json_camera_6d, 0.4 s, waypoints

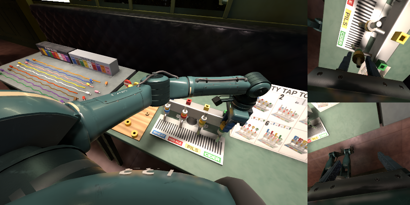R 460 168 118, 0 71 71, 85 37 -37, 110. L 304 93 523, 0 70 71, 31 -67 67, 42. Base. Head 32 45. Camera 586, 0 -71 -71
{"right": {"position": [0.460, 0.168, 0.118], "rotation": [0.523, -0.603, 0.602, 0.852, 0.370, -0.370], "gripper": 0.110}, "left": {"position": [0.304, 0.093, 0.523], "rotation": [-0.950, -0.223, 0.218, 0.312, -0.674, 0.670], "gripper": 0.042}, "base": [0.000, 0.000, 0.000], "head": [0.551, 0.786]}

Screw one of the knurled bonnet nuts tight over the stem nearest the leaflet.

{"right": {"position": [0.460, 0.168, 0.118], "rotation": [0.523, -0.603, 0.602, 0.852, 0.370, -0.370], "gripper": 0.110}, "left": {"position": [0.304, 0.093, 0.523], "rotation": [-0.949, -0.226, 0.220, 0.315, -0.673, 0.669], "gripper": 0.023}, "base": [0.000, 0.000, 0.000], "head": [0.550, 0.786]}
